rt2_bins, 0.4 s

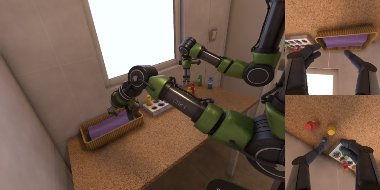R 438 -334 155, 1 1 -100, -33 95 0, 41, tips 0 -29 146, 12 28 147, -12 28 147. L 558 159 192, 44 -38 -82, 65 76 0, 60, tips 0 39 146, 12 -38 147, -12 -38 147. Base. Camera 189 519 517, 52 -72 -45, -84 -53 -13

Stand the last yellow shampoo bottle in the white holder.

0 119 119 114 127 130 128 171 128 128 128 128 128 128 128 128 128 128 128 128 128 128 128 133 128 128 128 128 128 128 128 128 128 128 128 128
